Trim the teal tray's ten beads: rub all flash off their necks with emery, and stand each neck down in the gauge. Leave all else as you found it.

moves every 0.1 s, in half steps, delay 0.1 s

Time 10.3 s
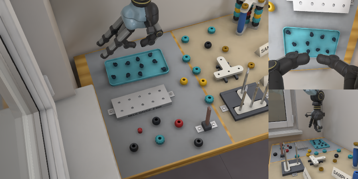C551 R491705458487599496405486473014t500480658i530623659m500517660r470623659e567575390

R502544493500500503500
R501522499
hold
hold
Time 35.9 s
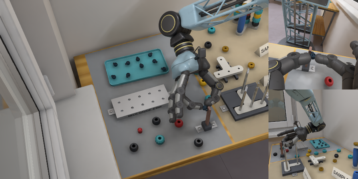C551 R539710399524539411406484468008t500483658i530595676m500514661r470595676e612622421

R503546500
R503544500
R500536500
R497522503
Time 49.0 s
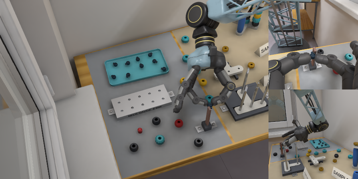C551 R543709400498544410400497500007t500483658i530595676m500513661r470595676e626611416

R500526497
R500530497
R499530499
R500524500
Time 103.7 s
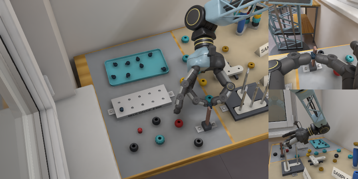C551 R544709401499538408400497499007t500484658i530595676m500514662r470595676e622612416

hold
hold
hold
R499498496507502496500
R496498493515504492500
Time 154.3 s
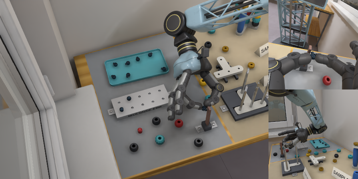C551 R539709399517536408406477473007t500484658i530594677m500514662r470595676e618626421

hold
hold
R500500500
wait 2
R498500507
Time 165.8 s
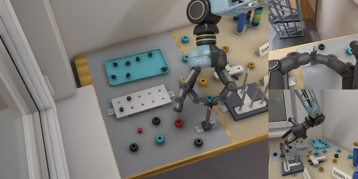C551 R544708401499559419400500501007t500483659i530594677m500513661r470595676e629602412

hold
hold
hold
R499498496500502500500
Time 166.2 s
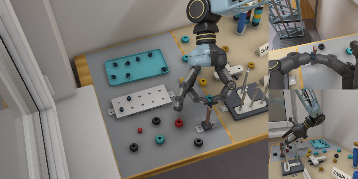C551 R544708401499559419400500501007t500483659i530594677m500513661r470595676e629603412

R498500491
R498504491
R497510494
R499520499e504516507
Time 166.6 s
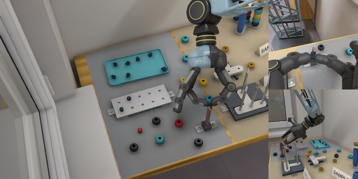C551 R543709400499559419400500502007t500483659i530594677m500513661r470595676e629602411

R499526499
R499530499
R499530499
R500524500
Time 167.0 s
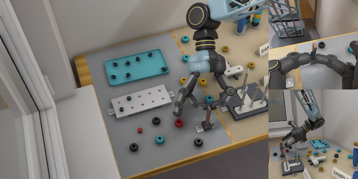C551 R543715400499559419400500502007t500483659i530594677m500513661r470595676e628607414

R503514503t500511492m500486492
R503498503
R501484501
R500470500
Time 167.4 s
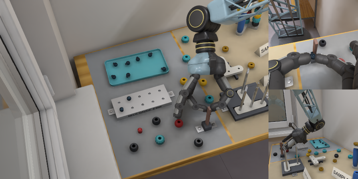C551 R543715400499559419400500502007t500483658i530594677m500514661r470595676e628607414

R500464500
R500466500
R499476499
R499492496
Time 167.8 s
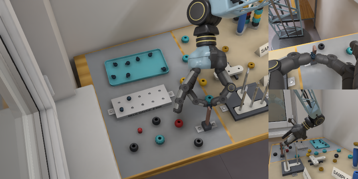C551 R543709400499559419400500502007t500483658i530594677m500514661r470595676e629603412

R499508496
R497520497
R499526499
R499530499
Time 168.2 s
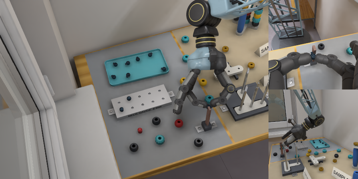C551 R543712400499559419400500502007t500483658i530594677m500514661r470595676e628604413

R499530499
R501524501
R503514503
R503498503t500510495m500484491
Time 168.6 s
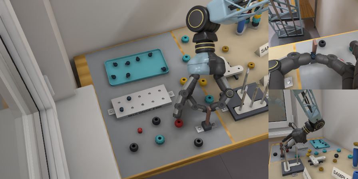C551 R543716400499559419400500501007t500483658i530594677m500514661r470595676e628607414

R501484501
R500470500e510486493
R500464500
R501468501
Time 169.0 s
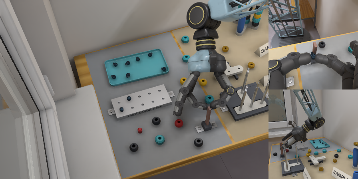C551 R543711400499559419400500502007t500483658i530594677m500514661r470595676e629605413

R501478501
R500488503
R501494504
R500498503
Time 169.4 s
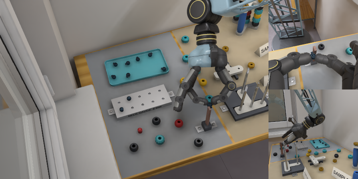C551 R543708401499559419400500502007t500483658i530594677m500514661r470595676e630603412

hold
hold
R500502500504492513500
R503502500504484526500
R504502499505480533500
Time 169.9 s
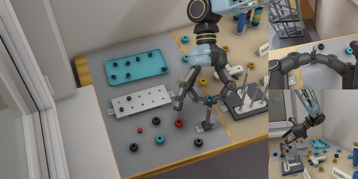C551 R543708401499560420400497499007t500483658i530594677m500514661r470595676e630603412

R503502500504478534500
R503502500504478534500
R503504500502478536500
R504504502500480535500
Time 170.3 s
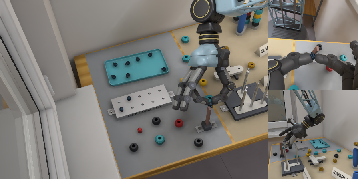C551 R544709401496562421407469481007t500483658i530594677m500514661r470595676e639609413

R501504501497480535500
R503504500496482531500
R503502500496486525500
hold
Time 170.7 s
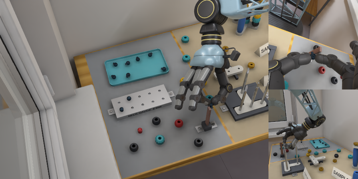C551 R545709401492559419420448470007t500483658i530594677m500514661r470595676e645618414

R500502500498498504500
R499500499
hold
hold
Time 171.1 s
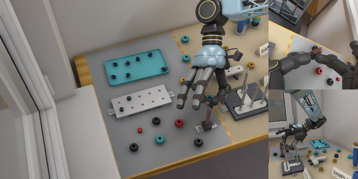C551 R545710401491558419423444468007t500483658i530594677m500514661r470595676e645619415

hold
R498496507e501506501
R495490515500502500500t500508495m500485491
R489480521504510499500m500486492
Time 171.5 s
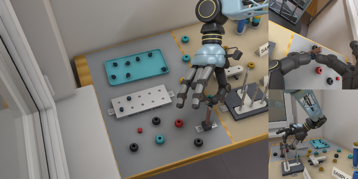C551 R544709403491558419423444469007t500483658i530594677m500514661r470595676e646620415

R483474520510522496500
R474478516516544491500
R466486510520564487500m500487492
R464490505523570484500
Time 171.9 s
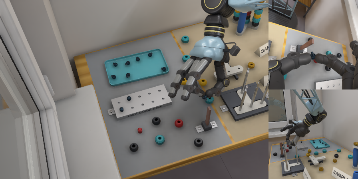C551 R538705407473567431413452488007t500483658i530594677m500514661r470595676e650607408

R467492503521566484500t500507495
R469494504518562484500e504412445
R470496506516560482500e487414447
R469494504515556481500e473418452
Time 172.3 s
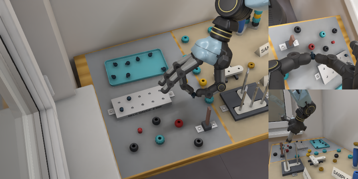C551 R531704408457579457410464524007t500483658i530594677m500514661r470595676e650587397

R466496504514554479500e462428458
R466496504512554481500e451432461
R467498503509552481500e437432460
R467502503509550481500e423436462
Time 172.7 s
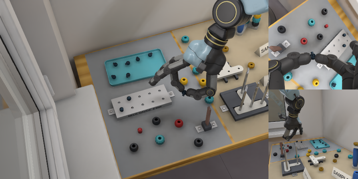C551 R524703410457588481421474555007t500483658i530594677m500514661r470595676e639573389

R469506504508548482500e411440461
R469504504508546482500e402442460
R469506504507544481500e399450459
R470510506505542482500e400462464
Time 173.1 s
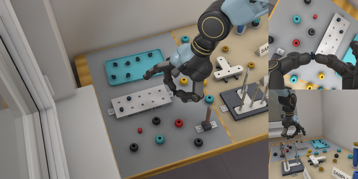C551 R518705411465594497438479576007t500483658i530594677m500514661r470595676e625564383

R471512507504542483500e405472470
R473510506504542483500e411480476
R470512506504544483500e416492484
R467518505505546482500e419506497
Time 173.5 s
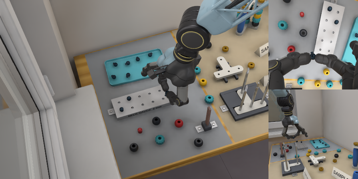C551 R511708413479597509467484593007t500483658i530594677m500514661r470595676e602558377

R468522507504546480500e427520512
R467522508501546480500e427526518
R466524510500550479500e417532516
R460528509498556477500e406540515
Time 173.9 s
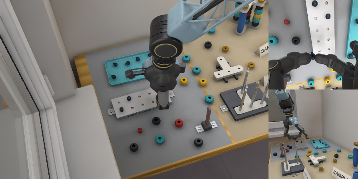C551 R505712414495599514494486599007t500483658i530594677m500514661r470595676e590562379

R457532509498560477500e406550518
R457534512494564476500e405564526
R454536515489566475500
R463538512491552481500
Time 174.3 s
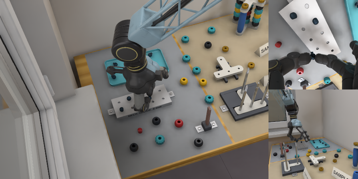C551 R496719417519598504543488590007t500483658i530594677m500514661r470595676e566577386

R478536506495532488500
R493520501499514496500
hold
hold
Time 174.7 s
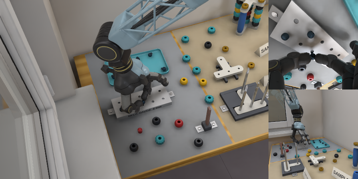C551 R493724418525597498555487582007t500483658i530594677m500514661r470595676e560584388

hold
R500500500
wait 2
R500504500
R503508500499500501500
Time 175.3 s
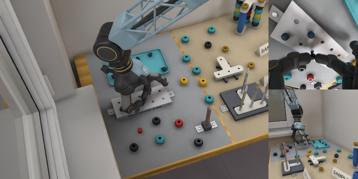C551 R493724418525597499555487583007t500483658i530594677m500514661r470595676e560584388

R503508500497502497500
R501506501496502493500
R499504501492502488500
R499504501489502485500
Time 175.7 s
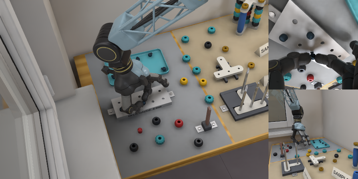C551 R493726418527596497555488582007t500483658i530594677m500514661r470595676e559586389

R499504501489502485500
R497502503491502484500
R497500503491502484500
R497502503488502484500
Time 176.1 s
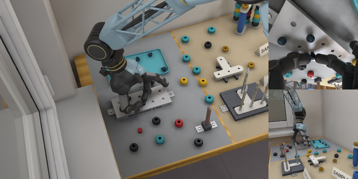C551 R493726418538592488555488583008t500483658i530594677m500514661r470595676e552595392

R497504503488502484500
R496504501491502484500e475546511
R497502500493502490500
hold
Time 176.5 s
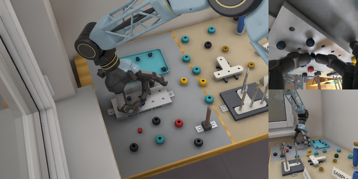C551 R492727418548586481555488583008t500483658i530594677m500514661r470595676e548603394

hold
hold
Rt500505498m500492496
Rt500501500m500498500
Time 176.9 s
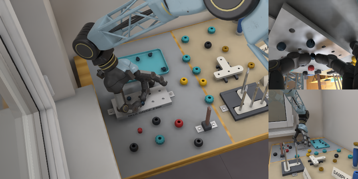C551 R492727418548585480555488582008t500483658i530594677m500514661r470595676e548603394

Rt500499500m500501500
hold
Rt500498500m500502500
R500500500t500498500m500502500
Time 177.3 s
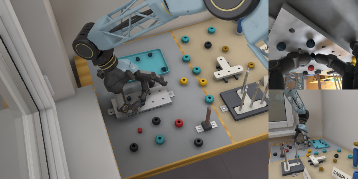C551 R492727418548585480555488582008t500482658i530594677m500514661r470595676e548603394

Rt500497500i500513494m500504500r500512494
Rt500499499i500517491m500503499r500516491
Rt500499500i500516491r500515491
Ri500511493r500511493
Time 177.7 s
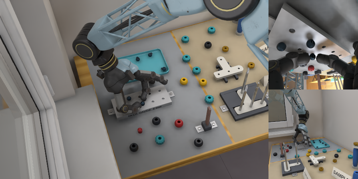C551 R492727418548585480555488582014t500480658i530607671m500517661r470606670e547603394

Ri500511492r500510493
Ri500510492r500509494
R500496500i500508493r500508494
R500486500r500506495
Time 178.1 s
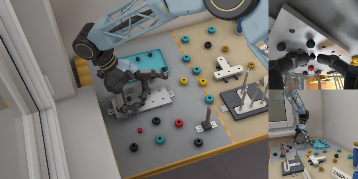C551 R492727418548585480555488582015t500480658i530618663m500518660r470617663e547603394

R500476500i500504497r500504497
R500476500i500503498r500503497
R500482500
Rr500501499
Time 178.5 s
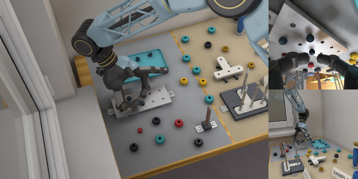C551 R492723418548585480555488582015t500480658i530625657m500518660r470623658e548601393

R501496499
Ri500501499
hold
hold
R493496517503500503500i500502498
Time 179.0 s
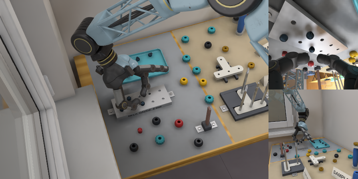C551 R492722418548585480555488582015t500480658i530623658m500518660r470625657e548600393

R484492536505502509500
R472496558508504515500
R465504575510504518500e509520516
R460510590512504522500
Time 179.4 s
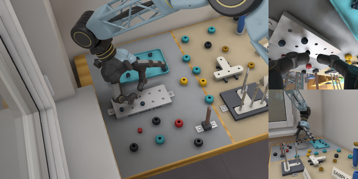C551 R489721425543589482557489581015t500480658i530623659m500518660r470625657e549601394

R455510597514504525500
R452510600516506526500
R454510598517506525500
R460510593516506523500e506532519
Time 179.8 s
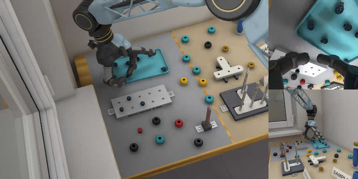C551 R478723448525596490562492578015t500480658i530623659m500518660r470625657e549610399

R465508580514506522500e506532522
R471506561512504516500
R480504540509502510500
R488502519
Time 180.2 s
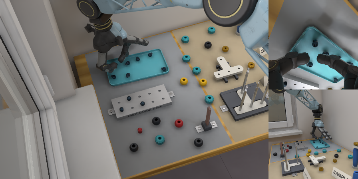C551 R470725464513599498566493575015t500480658i530623659m500518660r470625657e549616402

R498500507503500503500
R500500500
hold
hold
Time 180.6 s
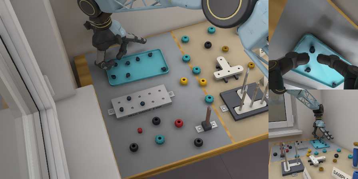C551 R470725465511599499566493575015t500480658i530623659m500518660r470625657e550616402

hold
R497510503500502500500
R493518507500504500500
R494522505500504500500
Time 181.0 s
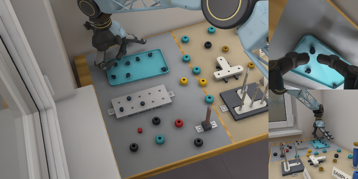C551 R469726466511599499567493574015t500480658i530623659m500518660r470625657e549616402

R499518501
hold
R501502501
hold
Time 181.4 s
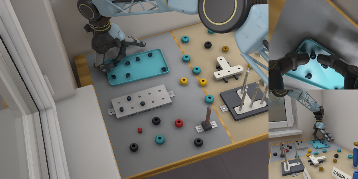C551 R468729466511599499568493573015t500480658i530623659m500518660r470625657e548620402

hold
Rt500501500
hold
hold
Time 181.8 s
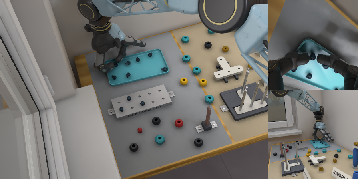C551 R469729466511599499568493573014t500481658i530623659m500518660r470625657e548620402

R500502500
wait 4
Rt500502500i500502498m500498500
Rt500505500m500495500
hold
Rm500495500
Rt500499500m500499500
Rt500501499i500501499m500496498r500497503
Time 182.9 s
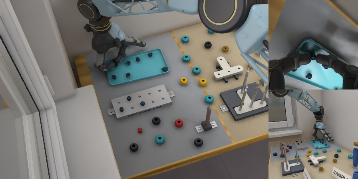C551 R468729466511599499568493573008t500484658i530622659m500515661r470625657e548620402

Ri500498501r500493506
Ri500497502
R501500499i500498502r500494505
R501490499r500495504
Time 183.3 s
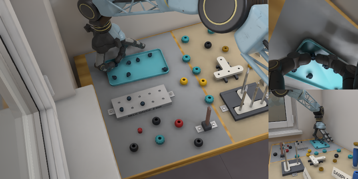C551 R469729466511599499568493573008t500483658i530615665m500514661r470618662e548619402

R500480500i500502498r500495504
R500474500
R500480500
R500490500
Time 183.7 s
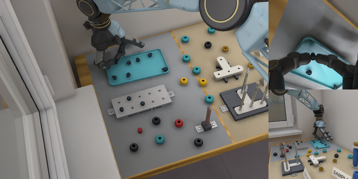C551 R469725466511599499568493573008t500483658i530613667m500514661r470614666e548617401

hold
hold
hold
hold
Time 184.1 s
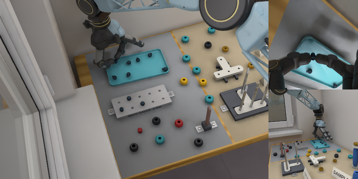C551 R469725466511599499568493573008t500483658i530612668m500514661r470613666e548617401

hold
hold
hold
R503498497500496500500
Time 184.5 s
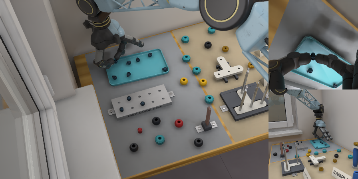C551 R469725466511599499568493573008t500483658i530612668m500514661r470613666e548617401

R512494484500482500500
R526490466501464499500e535450500
R541484447501444499500
R551484435500430497500
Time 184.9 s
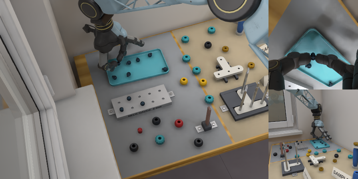C551 R474723460511599503547492588008t500483658i530612668m500514661r470613666e555607401

R559484425502422496500
R562488420502418496500e566418484
R565492417502414496500e572426484
R568498417502412496500e570432482
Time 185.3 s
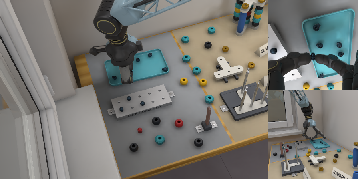C551 R486721443509599512488489599008t500483658i530612668m500514661r470613666e569589397

R566504418502414496500e566440481
R563506424501420499500e563450483
R550512442501438499500e547468490
R533518462499460499500
